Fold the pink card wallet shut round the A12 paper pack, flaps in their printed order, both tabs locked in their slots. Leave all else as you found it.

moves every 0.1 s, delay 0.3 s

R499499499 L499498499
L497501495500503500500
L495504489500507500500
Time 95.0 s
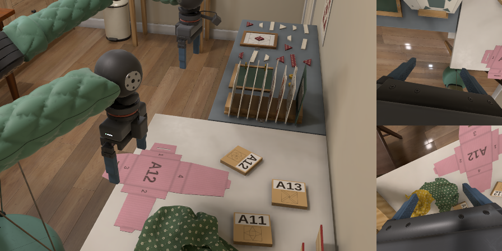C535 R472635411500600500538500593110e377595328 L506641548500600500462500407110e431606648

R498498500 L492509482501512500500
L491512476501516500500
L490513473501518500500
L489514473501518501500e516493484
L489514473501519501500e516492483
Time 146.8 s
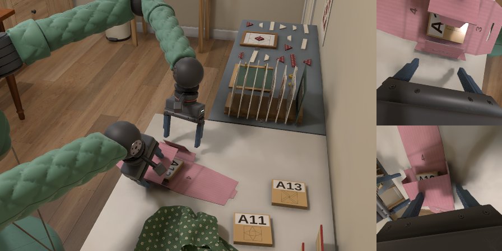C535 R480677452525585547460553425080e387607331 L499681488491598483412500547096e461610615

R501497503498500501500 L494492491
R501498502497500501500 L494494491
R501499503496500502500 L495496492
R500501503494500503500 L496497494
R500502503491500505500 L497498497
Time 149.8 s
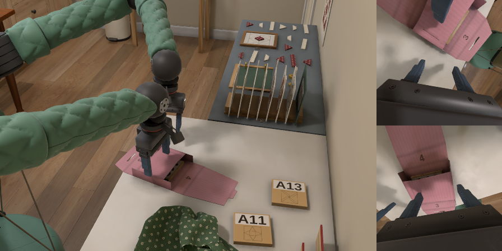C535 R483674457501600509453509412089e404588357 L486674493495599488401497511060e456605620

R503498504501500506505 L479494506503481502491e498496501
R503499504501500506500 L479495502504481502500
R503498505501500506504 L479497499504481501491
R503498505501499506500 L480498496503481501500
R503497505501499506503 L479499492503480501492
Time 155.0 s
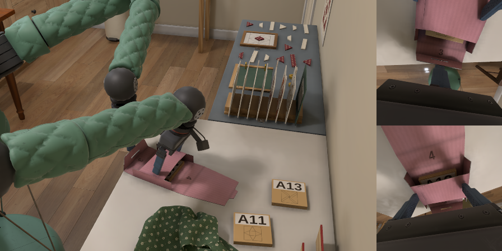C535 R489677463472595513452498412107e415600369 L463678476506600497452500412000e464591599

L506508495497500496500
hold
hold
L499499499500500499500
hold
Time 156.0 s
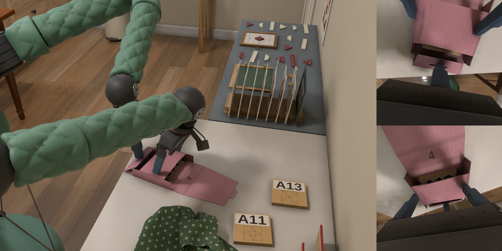C535 R489677463472595513452498412107e415599369 L468682473515598492452500412000e465593598

L483493508503500505500
L479499510504500507500e500501500
L480506509505500508500e502502497
L486512507504500507500
L493515503503500505500
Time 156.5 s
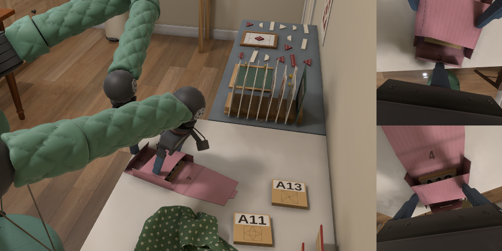C535 R489677463472595513452498412107e415599369 L464679475510599494452500412000e464592600

L500513499
L504508496
L507502495
L507500495
L506500496
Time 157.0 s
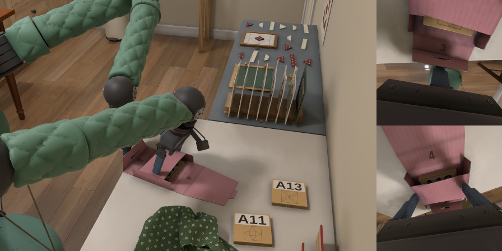C535 R489677463472595513452498412107e415600369 L459685478500600500452500412000e465594598

L504500497
L504500497
L503500497
L502500498
hold
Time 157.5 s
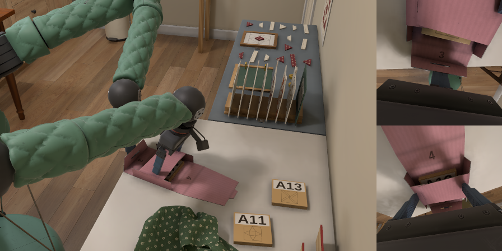C535 R489677463472595513452498412107e415600369 L462686476500600500452500412000e466595596

hold
L501498499
L502496498
L502493498
L503491497
L503491497
L504491497e500496497
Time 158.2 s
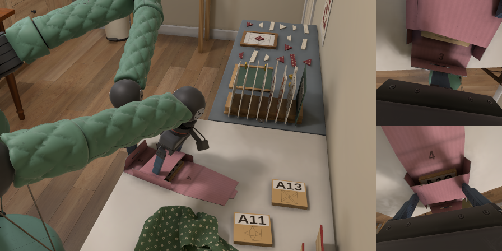C535 R489677463472595513452498412107e415600369 L463685476500600500452500412000e466594596

L505491497499500498500
L506491496498500497500
L507492495498500497500
L509493494498500496500
L510495494498500496500
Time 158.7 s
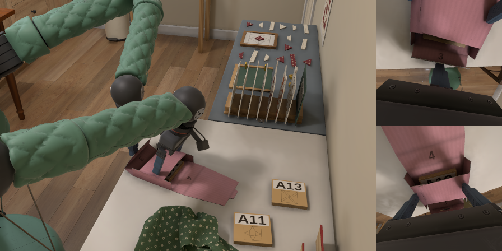C535 R489677463473595513452498412107e415600369 L464681475500600500452500412000e465592596

L509496494498500497500
L506498496499500498500
L502498497
L500498499500500499500
hold
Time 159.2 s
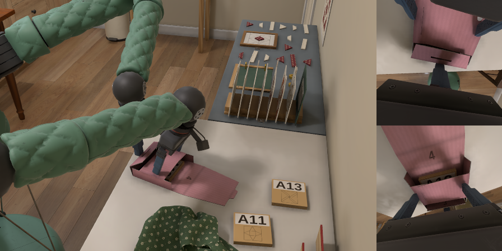C535 R489677463472595513452498412107e415600369 L469679473505600497452500412000e465592596

hold
L499499499
hold
hold
L488496505
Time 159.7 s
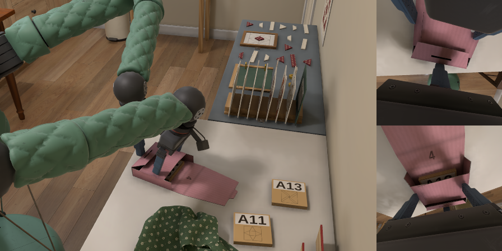C535 R489677463472595513452498412107e415600369 L470679472506600497452500412000e465592596

R497503500 L479494510500500499500
R498495499 L481491510498500496500e494497512
R501485498500498500492 L489489505496500493515
R509480492501492499500 L494486502495500491500
R515482486502486497486 L496486501495500491534
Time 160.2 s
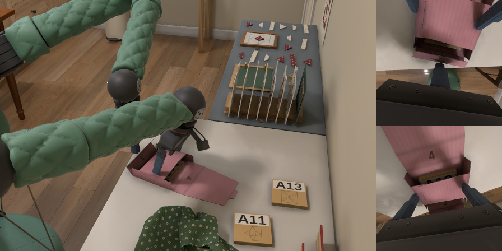C535 R489677463472595513452498412107e415600369 L465678475507600497452500412000e464591598

R518490483502482496500 L498488499496500493500
R518496483501480496489 L500490498497500495519
R517500484501480496500 L501491498498500496500
R517499484501481496489 L501492499499500496519
R517498484501481495500 L501492498499500497500
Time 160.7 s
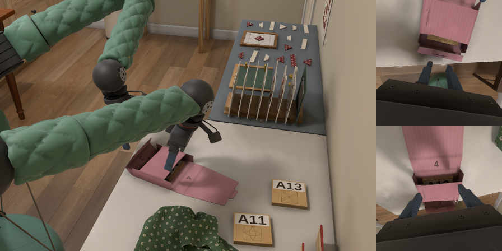C535 R495671458474596510471502404080e415599369 L463672476520597489452500412043e461589603

R517499484502481495489e506508507 L501492498498500497519
R517500484502481495500 L503492498498500496500
R518499484501481496489 L504492497498500495518e500499500
R518499484501480496500 L508492494497500494500e501499499
R518499484501480496489 L512492492495500493500e501501499
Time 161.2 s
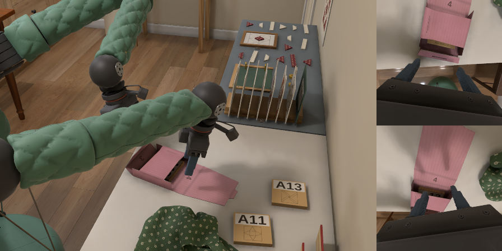C535 R506671449479598503509505401056e417602371 L465668475527595485452500412090e459588605

R517499485502481495500 L516495490494500491500
R517499485502481495489 L519498489494500490500
R517499484501481495500 L522505489494500490500
R518499484501481495490 L523511490494500491500
R517500486501481496500 L518515493496500493500
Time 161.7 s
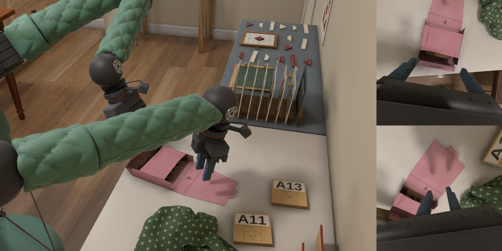C535 R515671442485599500540506409025e418604371 L471666471538590478452499412108e459587605

R518500485501480496494 L514514495497500495500e507512494
R518502485501480496500 L509510496498500496500
R517504484502481495495 L505506497
R516510486502482495500 L501502498
R515514487501484496500 L500500499
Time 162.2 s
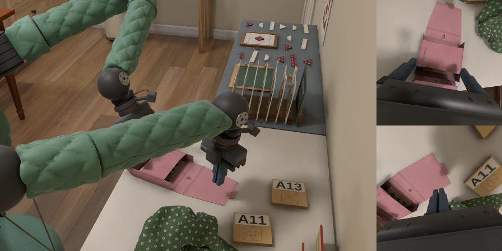C535 R525672434493600498569504428003e419606371 L481672468548583472452498412108e462592604

R511516490501487497500
R507512493501491498500
R502505497
R500501499
hold
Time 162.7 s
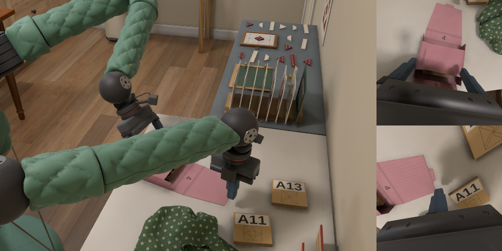C535 R532679428499600499587500450000e419612371 L482674467549582471452499412108e462594603

hold
R499504501 L504501498
R500510503 L508503497500499500500
R500512503500499500500 L506505498
R499510501 L501505499
R497505500 L499504500
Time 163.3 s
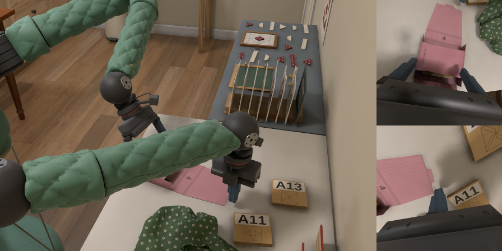C535 R533681428500600500588500452000e420614370 L483674467550582471452499412108e463594603

R496503500 L498503499
R497502500 L498503499
L498504499
R497501501 L499504500500500500500
R495500502
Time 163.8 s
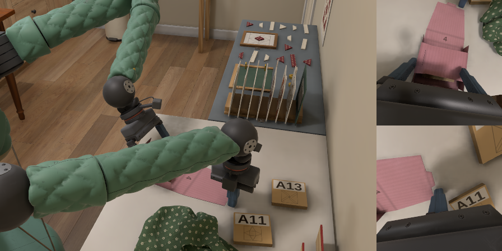C535 R533686429500600500588500453000e420617371 L484677467550582472453498412108e464596602

R494500503
R495500503
hold
R497500501
R498500500500500500500
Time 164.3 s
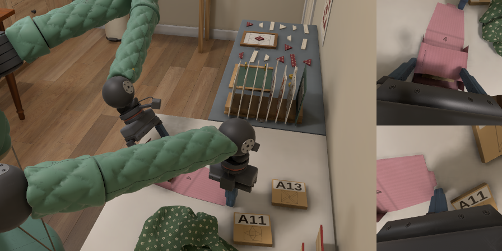C535 R532686429500600500588500453000e420617370 L484677467550581471453498412108e464596603

hold
hold
R497500501
R496500501
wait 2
R496498501
R496495501
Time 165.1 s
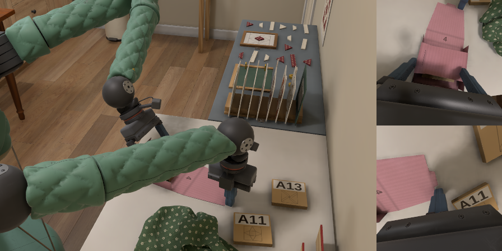C535 R531686429501600499588499452000e420616370 L484677467550581471453498412108e464596603

R496491501
R497487502
R496484502
R494481503
R492477504
R490475505
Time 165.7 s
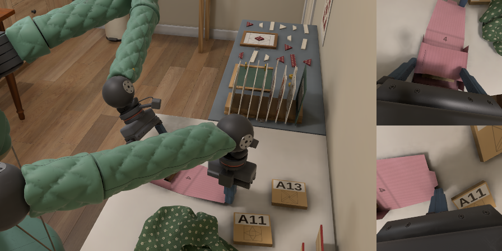C535 R531683429501600499588499453000e419615369 L484677467550582471452498412108e464596603

R487474506
R486475507e499490502
R489484506e501494504
R494493503
hold
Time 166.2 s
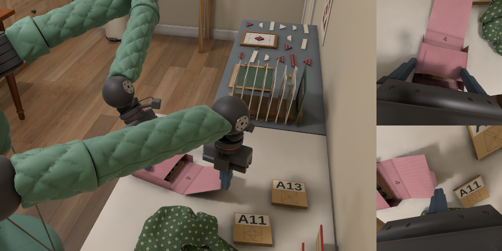C535 R527671432501600499588499453000e417609368 L484677467550582471452498412108e464596603

hold
R503498499
R509497498500500500530
R511500502
R508504508500500500540
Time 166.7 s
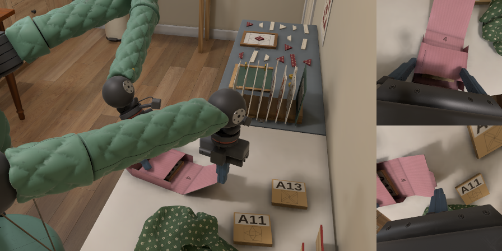C535 R526668432500600499588499453000e416606368 L484677467550582471452498412108e464596603

R504510514500500500537
R501515517
R499520515
R499523510
R498522505
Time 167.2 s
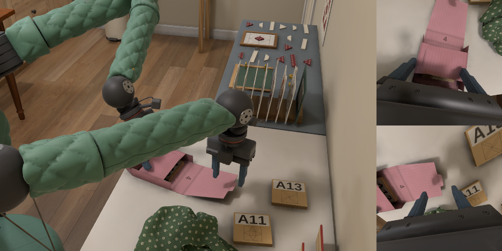C535 R530671436500600499588500453060e420608373 L484677467550582471452498412108e464596603

R497519503
R496512501
R496506501
R495503501
R494502502
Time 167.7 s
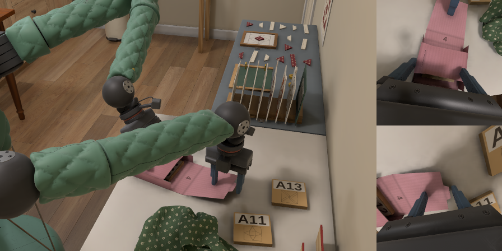C535 R530682440500600499588500453060e422613375 L484677467550582471452498412108e464596603

R493503502
R492503503
R493500503499500498500
R495497502498500495500
R495497502498500495500
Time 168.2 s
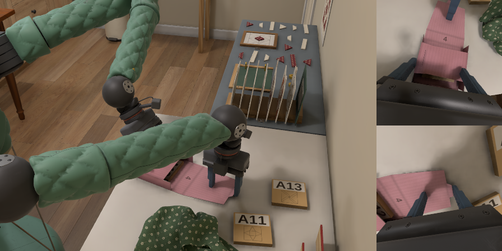C535 R528685441501600499588499453060e421615373 L484677467550582471452498412108e464596603

R494498502
R493500503
R493500503500500501500
R495500502
R497500501501500501500
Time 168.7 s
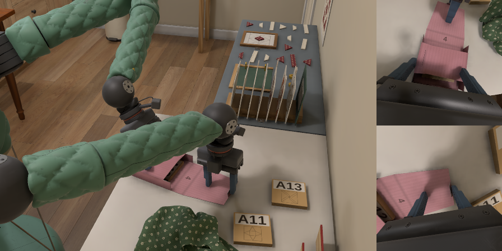C535 R526684442506600497588493453060e420613371 L484677467550582471452498412108e464596603

hold
R499499500500500501500
R499499499
hold
R499498499
